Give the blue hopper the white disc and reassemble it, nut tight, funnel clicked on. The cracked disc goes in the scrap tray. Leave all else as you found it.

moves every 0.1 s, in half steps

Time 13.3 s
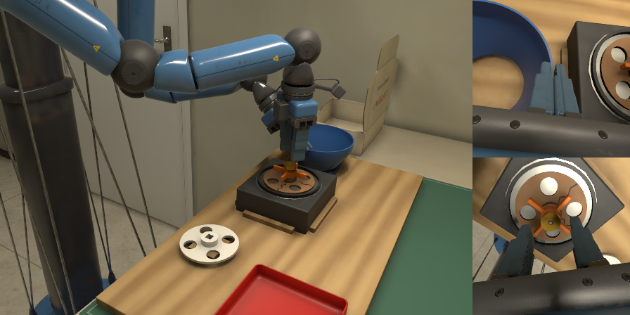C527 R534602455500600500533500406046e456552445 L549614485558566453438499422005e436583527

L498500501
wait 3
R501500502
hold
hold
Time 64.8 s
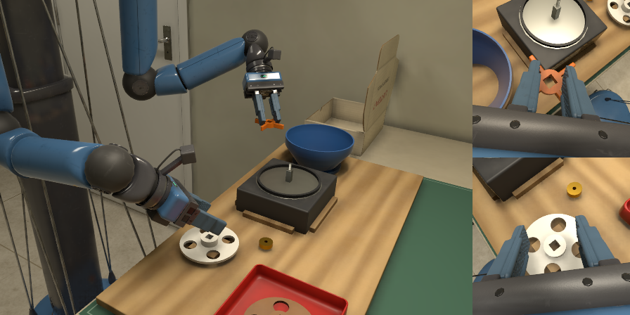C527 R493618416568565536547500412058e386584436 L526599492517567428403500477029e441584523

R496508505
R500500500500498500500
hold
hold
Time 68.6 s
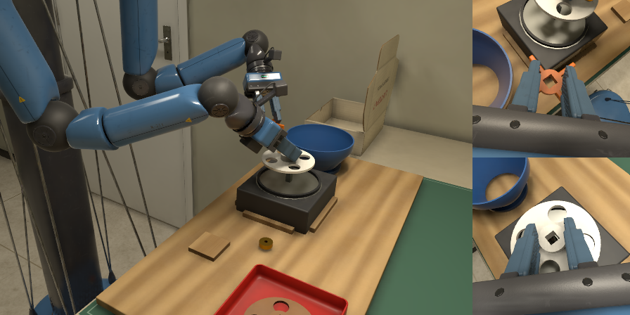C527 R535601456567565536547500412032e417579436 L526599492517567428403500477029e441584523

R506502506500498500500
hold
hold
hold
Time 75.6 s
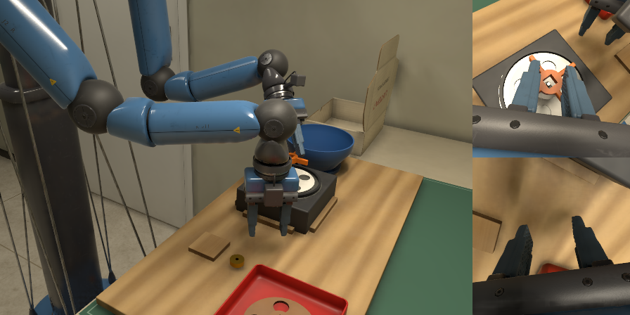C527 R519625416500600500600500506050e440566428 L535603453517567428403500477029e453584523

hold
R494498475500494500500
R488498449500488500500
R483498430500484500500
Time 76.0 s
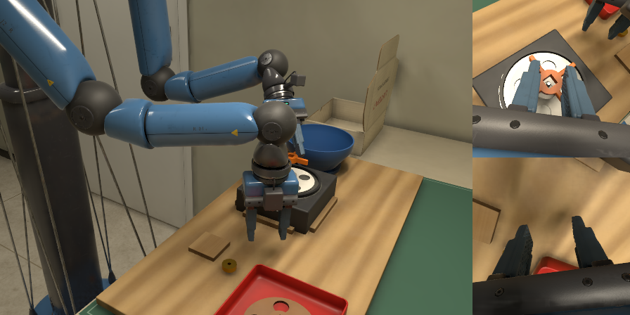C527 R518624410500600500599500510050e440566426 L535603453517567427403500477029e453584523

R482500424500482500500
R484500432500484500500
R488498449499488498500
R492498472499492498500
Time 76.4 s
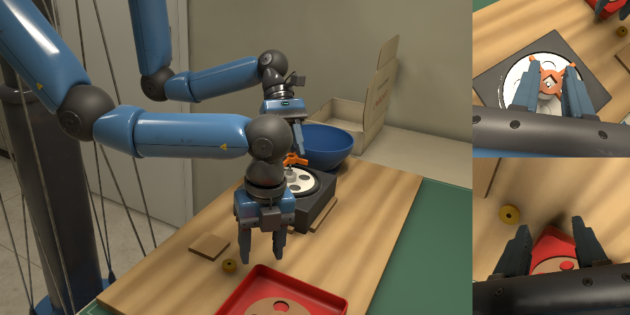C527 R515624396500600501598499522050e438566420 L535603453517567428403500477029e453584523

hold
R500500500
hold
R497498502
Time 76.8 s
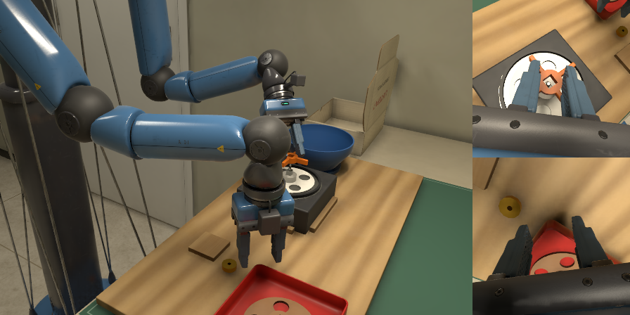C527 R515624395501600500597499523050e438566419 L535603453517567428403500477029e453584523

R472498508
R447500516
R437500520
R443500518
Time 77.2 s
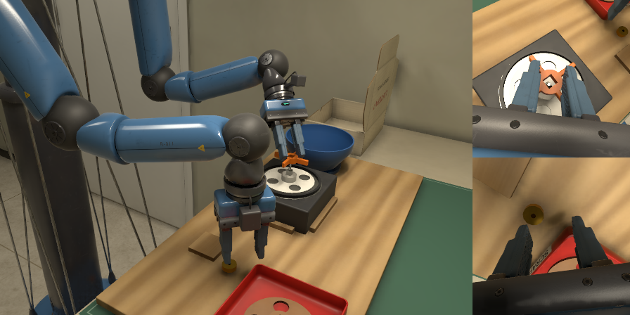C527 R505624398501600500597499523050e429572422 L535603453517567428403500478029e453584523

R467500511
hold
hold
hold
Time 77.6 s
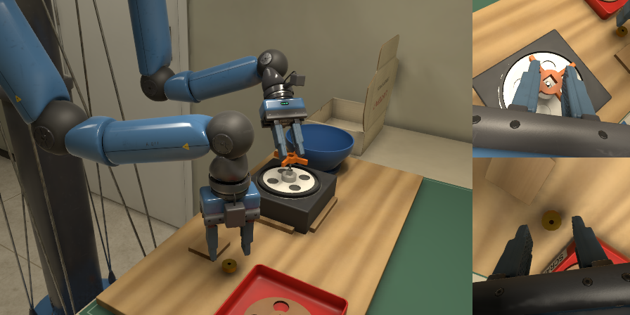C527 R501624399501600500597499523050e425574424 L535602453517567428403500477029e453584523

hold
hold
R498518501 L498514501
R500536500 L499530498
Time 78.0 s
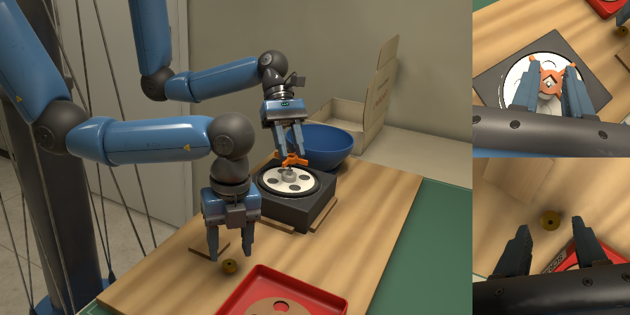C527 R501626399501600500597499523050e425574424 L535604453517567428403500478029e453584523

R500540500 L501532497
R500534500 L500526500
R500520500 L500520500
L498518501
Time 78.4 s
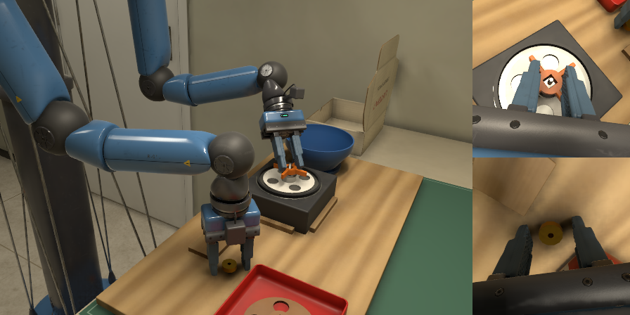C527 R501633399500600500597500523050e425575424 L535610453517567428403500478029e451584523

hold
L500502500
hold
hold
hold
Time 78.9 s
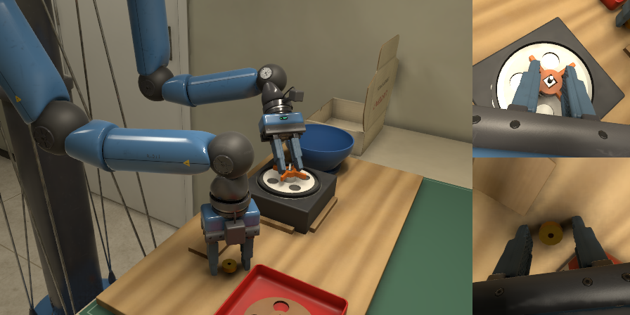C527 R501633399501600500597499523050e425575424 L535611453517567428403500477029e451584524

hold
R500500500500500500460 L500502500500500500516
R500500500500500500460
R500500500500500500460
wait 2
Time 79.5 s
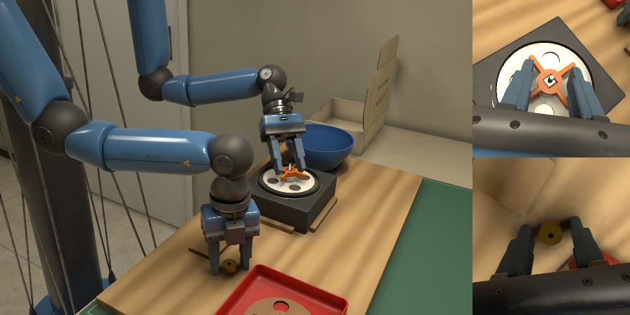C527 R501633399501600500597499523039e425575424 L535611453517567428403500477045e451584524

R500500500500500500461
hold
hold
R498484501500496500500 L500480500
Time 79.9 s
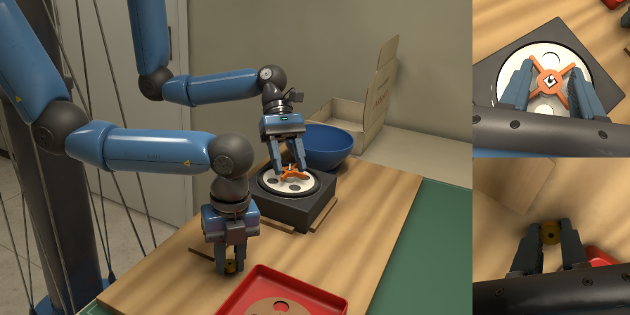C527 R501633399501600500597499523025e425575424 L535611453517567428403500477045e451584524

R498458501500490500500 L501448502
R500440500500480500500 L513436518500496500500
R500434500499470503500 L532450548500488500500
R501434502499466503500 L548470574500482500500
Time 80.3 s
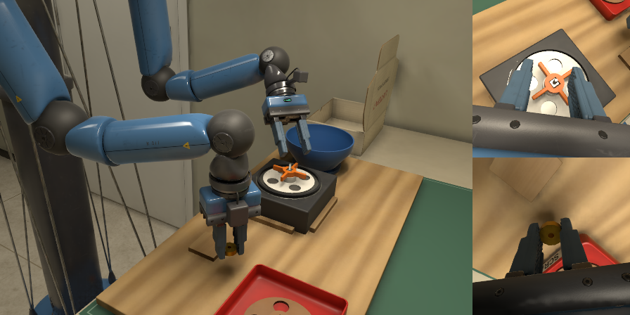C527 R501624399501600500594499534025e426574424 L537601456519567428403500475045e453584523

R503438505500464500500 L558486587500478500500
R507448512500464500500 L561498592500478500500
R513456520500464500500 L559502593500478500500
R519466531500464500500 L558500591500476500500
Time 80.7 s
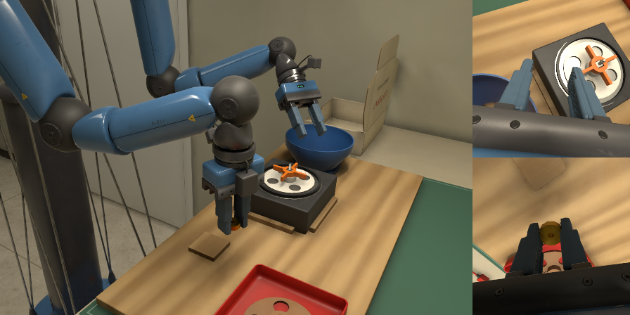C527 R503610402500600500579500561025e429573424 L551599477531567432409500458045e457584524

R521476539500464500500 L561500592500476500500
R525486548500464500500 L561502592500476500500
R531490554500464500500 L559500593502476499500
R533494557500464500500 L559500593503478501500
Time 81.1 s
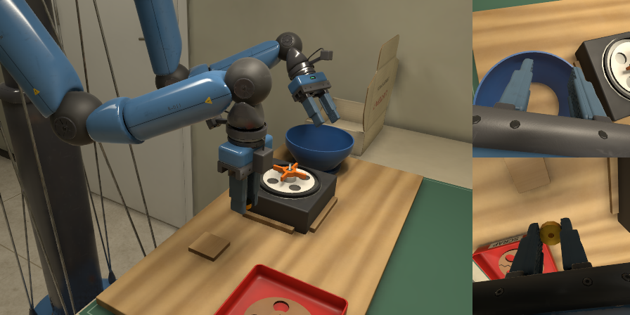C527 R508606412500600500559500581025e433570427 L564599498543567439418500442045e463583526

R533496557500464500500 L559502593502478499500
R533496557500464500500 L552512581500478500500
R532496556502464499500 L539524560500478500500
R532496556502464499500 L523522538502484499500
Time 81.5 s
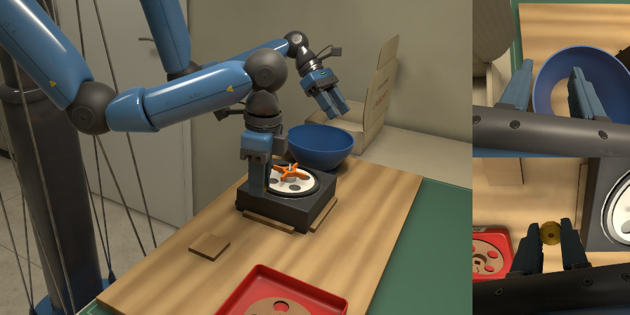C527 R516605424500600500535500594025e439567431 L576602515552567446429499430045e469581529

R532496556500464500500 L507512515
R533494557500464500500 L501502502
R533494557500464500500
R533496557500464500500
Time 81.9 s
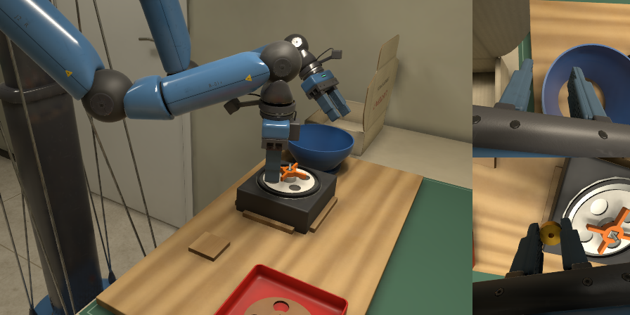C527 R523605437500600500507500600025e445563437 L577603517554567448431500428045e469581529

R533496557502464499500
R533494557502464499500
R532494556500464500500
R529498551499468498500
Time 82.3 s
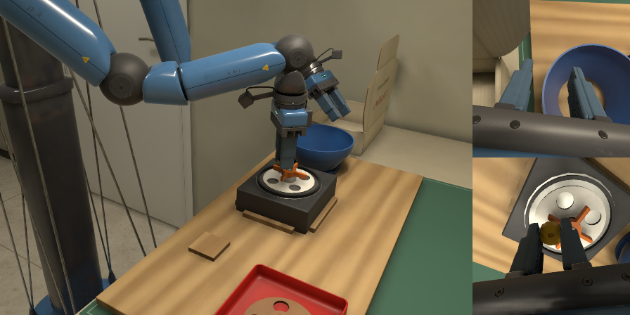C527 R531604450499600500480500598025e452556442 L577603517554567449431500428045e469581529

R522504540501474497500
R514506527502484499500
R506504510500494500500
hold
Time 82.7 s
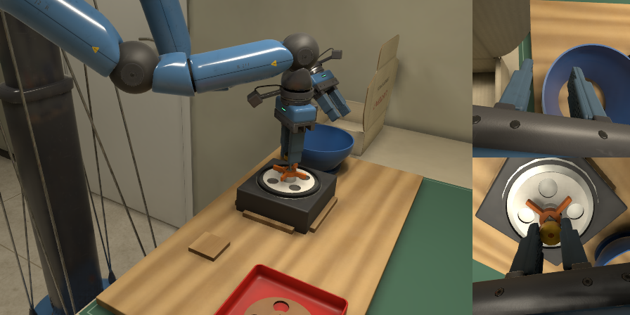C527 R534605456500600500467500594025e455552445 L577603517554567448431500428045e469581529

hold
hold
R499508498 L498500501500500500490
R499518498
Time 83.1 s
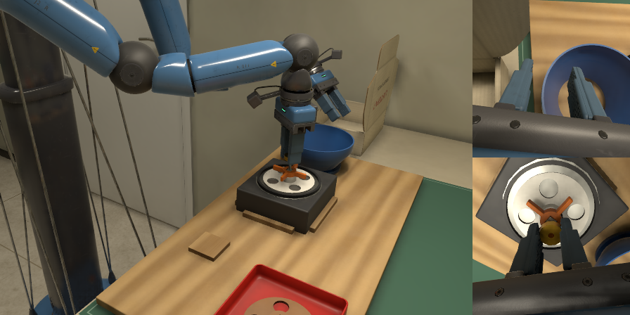C527 R534606455500600500467500594025e455553445 L577603517554567448431500428045e469581529

R500520500
R500518500
R498510501
R497502499
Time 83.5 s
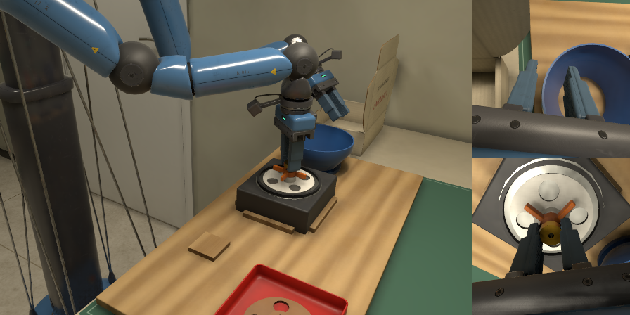C527 R534609455500600500467500594025e455553445 L577603517554567449431500428035e469582529

hold
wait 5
L499496498
hold
hold
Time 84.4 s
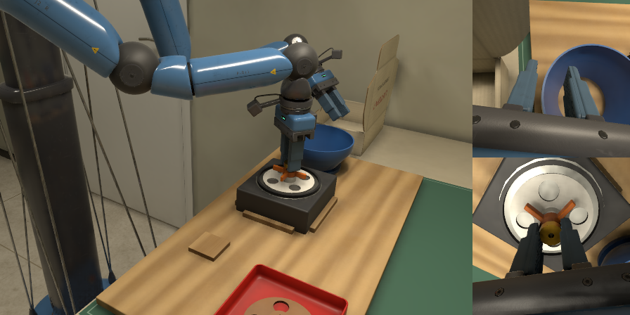C527 R534609455500600500467500594025e455553445 L577603517554567448431500428035e469581529

hold
R497500499500542500500
R497500499500586500500
R497500499500604500500
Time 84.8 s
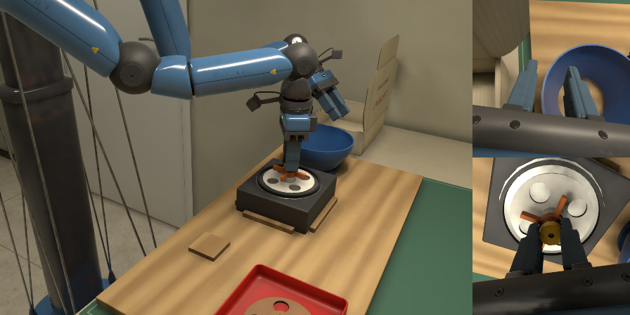C527 R534609455500600500507500600025e455553445 L577603517554567448431500428035e469581529

R497500499500604500500
R497500499500604500500
R497500499502604499500
R498500501502606499500
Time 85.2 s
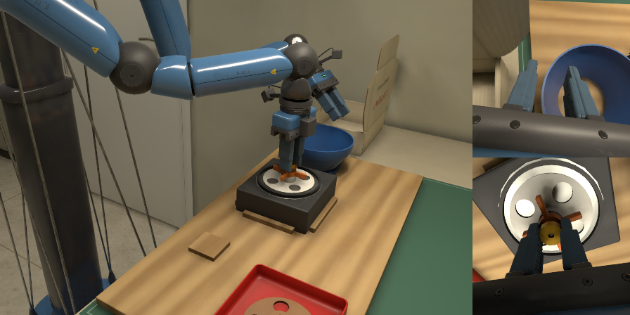C527 R534609455500600500576500565025e455553445 L577603517554567448431500428035e469581529

R498500501500606500500
R498500501500604500500
R498500501502604499500
R498500501502604499500
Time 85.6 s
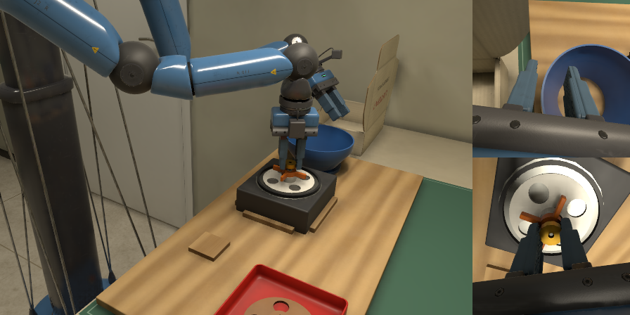C527 R534610455500600500600500492025e455553445 L577603517554567448431500428035e469581529

R498500501500602500500
R498500501500602500500
R498500501502604499500
R498500501500604500500
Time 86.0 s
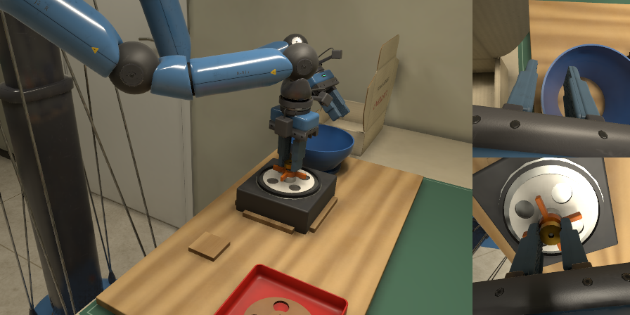C527 R534610455500600500565500424025e455553445 L577603517554567448431500428035e469581529

R498500501500596500500
R498500501500560500500
R498500501500522500500
hold
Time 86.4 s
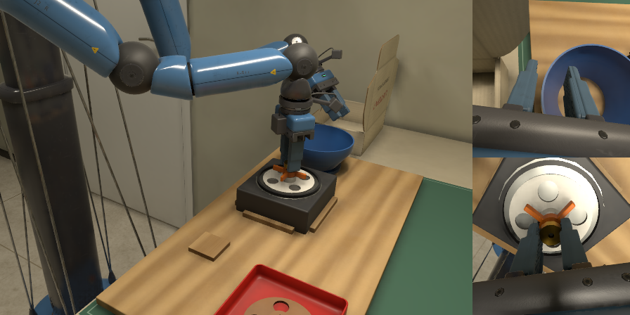C527 R534610455500600500533500406025e455553445 L577603517554567448431500428035e469581529

hold
R498500501500500500511
hold
hold
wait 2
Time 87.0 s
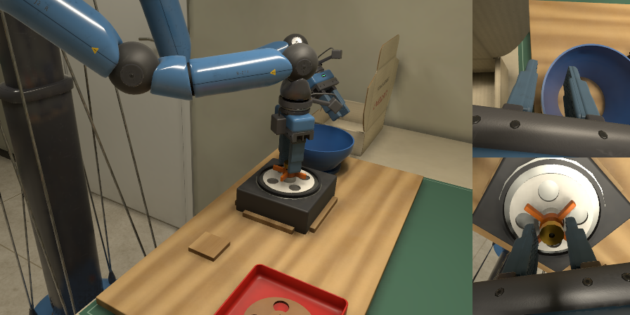C527 R534610456500600500533500406036e455553445 L577603517554567448431500428035e469581529

hold
R502498499500492500500
R501498497500452500500
R499498498500412500500
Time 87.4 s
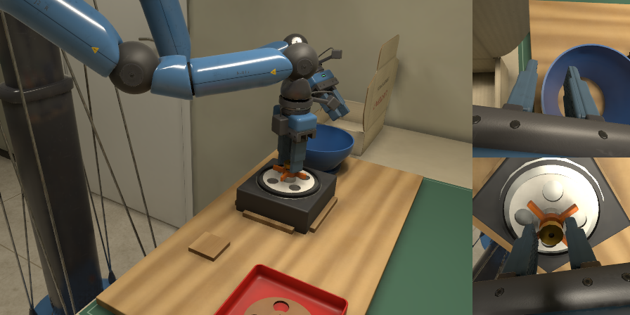C527 R534610455500600500555500417036e455553445 L577603517554567448431500428035e469581529

R500500500500394500500
R500500500500390500500
R500498500500390500500
R500498500500390500500
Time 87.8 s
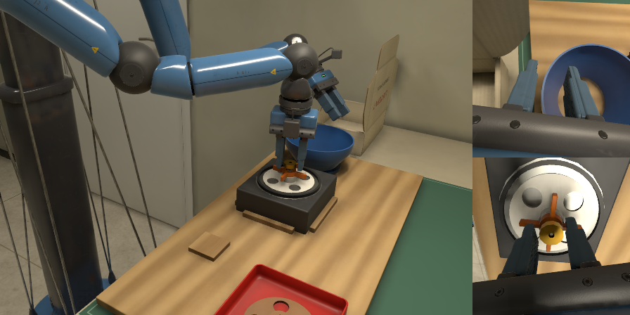C527 R534610455500600500597500474036e455553445 L577603517554567448431500428035e469581529

R500500500500390500500
R500500500500390500500
R498500501500390500500
R498500501500388500500
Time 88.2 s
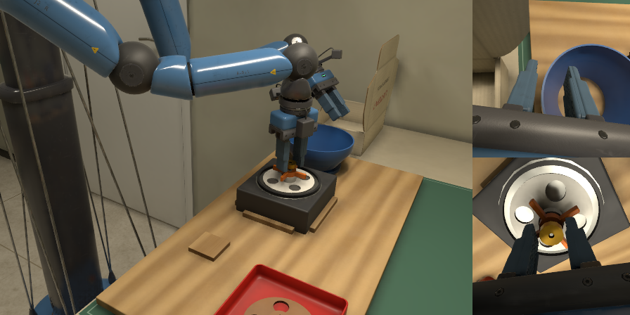C527 R534610455500600500578500563036e455553445 L577603517554567448431500428035e469581529

R500500500500388500500
R500498500500390500500
R500498500500390500500
R500500500500390500500
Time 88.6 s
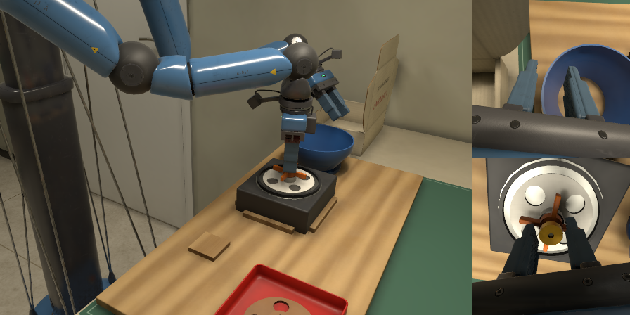C527 R534610455500600500505500600036e455553445 L577603517554567448431500428035e469581529

R499500498500390500500
R499498498500390500500
R500498500500390500500
R500500500500390500500
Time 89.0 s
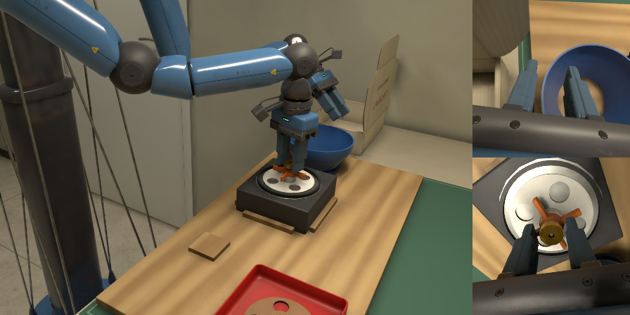C527 R534609455500600500437500578036e455553445 L577603517554567448431500428035e469581529

R500500500500390500500
R500500500499390498500
R500498500499390498500
R498498501500390500500
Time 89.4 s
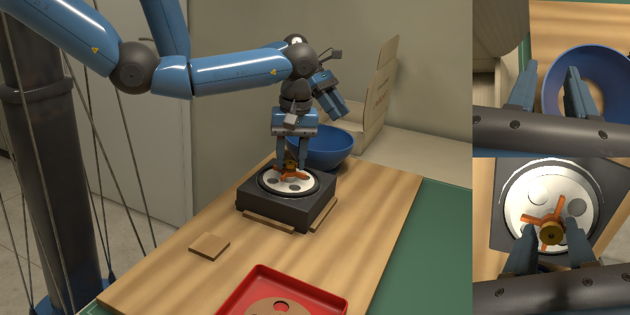C527 R534609455500600500400500495036e455553445 L577603517554567448431500428035e469581529

R498498501500390500500
R500500500500390500500
R500500500500390500500
R500500500500390500500
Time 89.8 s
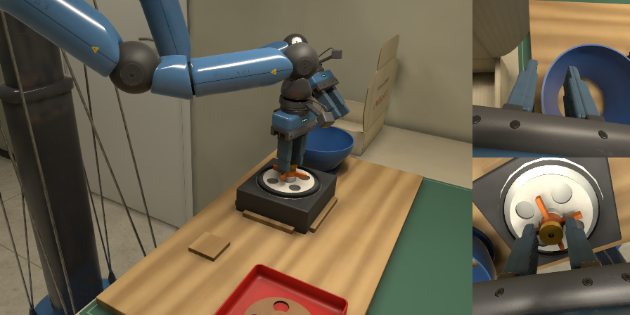C527 R534609455500600500437500422036e455552445 L577603517554567448431500428035e469581529

R500500500499390498500
R500498500499396498500
R500498500500436500500
R500500500500478500500
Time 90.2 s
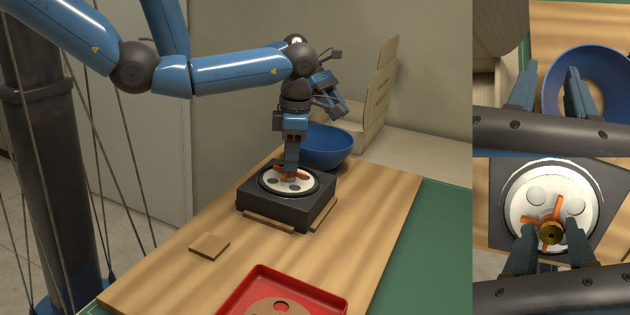C527 R534609455500600500492500400036e455552445 L577603517554567448431500428035e469581529

hold
hold
R497498499500500500464
hold
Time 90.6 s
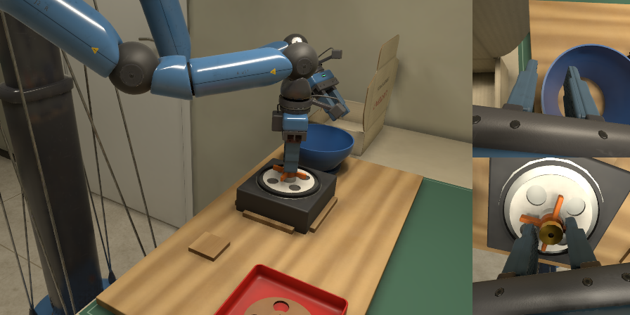C527 R534609455500600500492500400036e455553445 L577603517554567448431500428035e469581529

R500500500
hold
hold
hold
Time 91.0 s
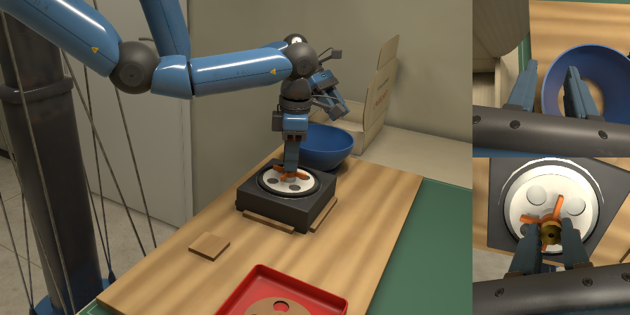C527 R534609455500600500492500400026e455553445 L577603517554567448431500428035e469581529

R500500500500508500500
R500500500500548500500
R500500500500588500500
R500500500500606500500
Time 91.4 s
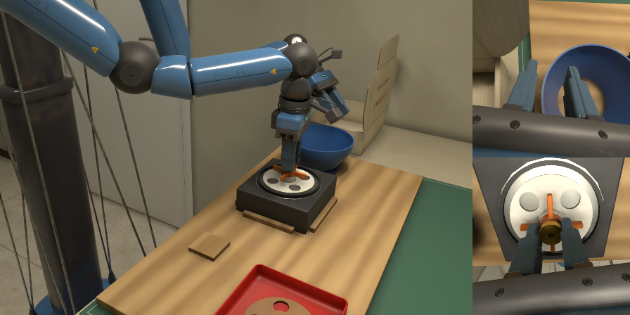C527 R534609455500600500450500414026e455553445 L577603517554567448431500428035e469581529

R500500500500610500500
R500500500500610500500
R500500500500610500500
R500500500500610500500
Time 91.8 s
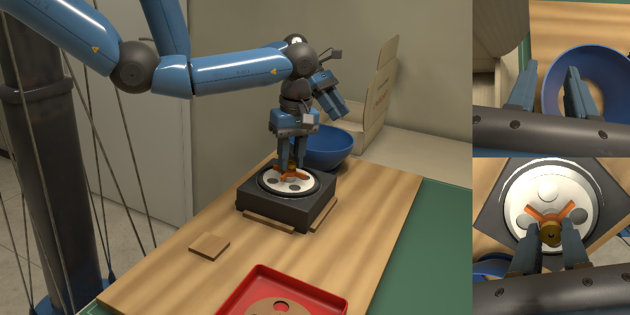C527 R534609455500600500402500479026e455552445 L577603517554567448431500428035e469581529

R500500500502610499500
R500500500502610499500
R500500500500612500500
R500500500500612500500
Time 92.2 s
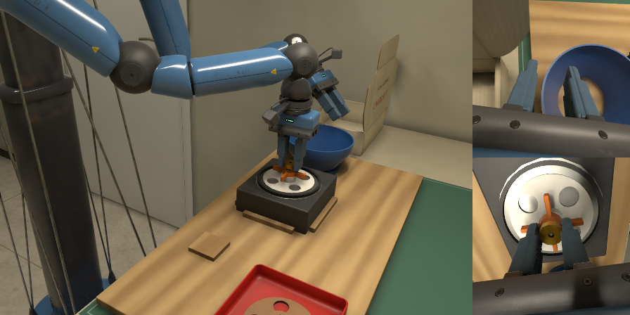C527 R534609455500600500419500559026e455552445 L577603517554567448431500428035e469581529

R500500500500610500500
R500500500500610500500
R500500500500610500500
R500500500500610500500
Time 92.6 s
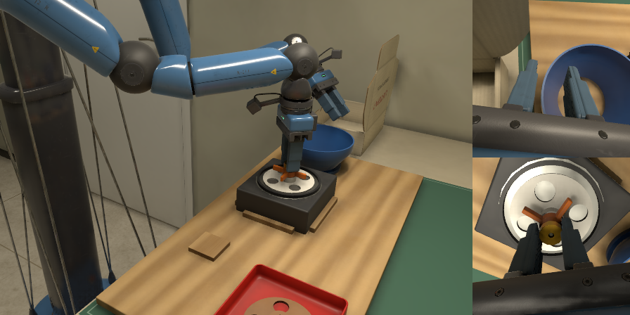C527 R534609455500600500490500599026e455552445 L577603517554567448431500428035e469581529

R500500500500610500500
R500500500500610500500
R500500500500610500500
R500500500500612500500
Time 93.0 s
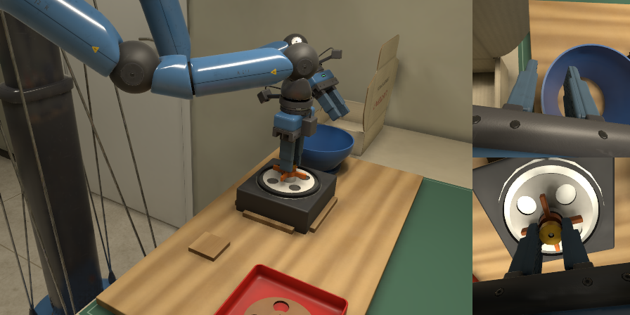C527 R534610455500600500567500574026e455552445 L577603517554567448431500428035e469581529

R500500500500612500500
R500500500500610500500
R500500500500610500500
R500500500500610500500
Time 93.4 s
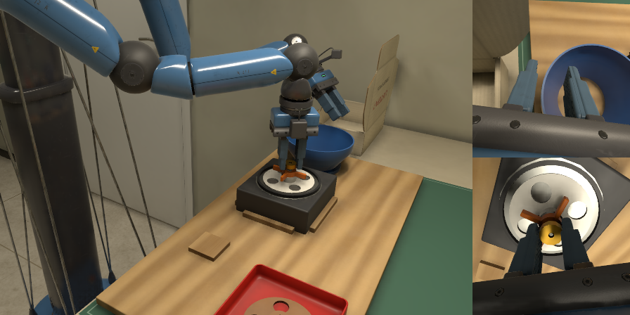C527 R534610455500600500600500500026e455552445 L577603517554567448431500428035e469581529

R500500500500610500500
R500500500500610500500
R500500500500610500500
R500500500500610500500
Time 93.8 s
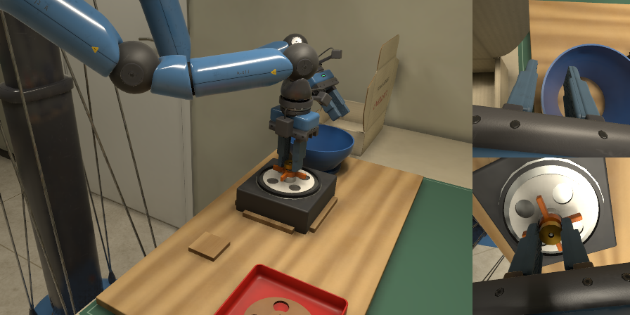C527 R534610455500600500574500433026e455552445 L577603517554567448431500428035e469581529

R500500500500604500500
R500500500500564500500
R500500500500522500500
hold
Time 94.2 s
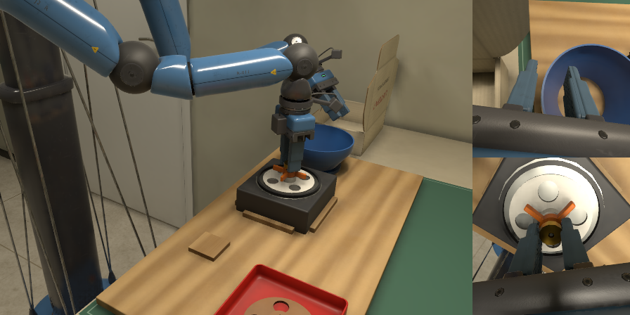C527 R534610455500600500533500406026e455552445 L577603517554567448431500428035e469581529

hold
R500500500500500500510
hold
hold
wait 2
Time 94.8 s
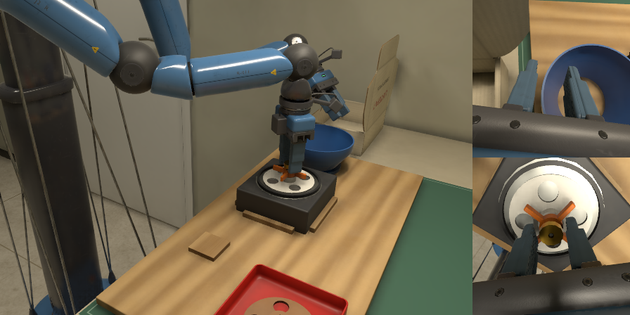C527 R534610455500600500533500406036e455552445 L577603517554567448431500428035e469581529

hold
R500498500500492500500
R500498500500454500500
R497500499500412500500
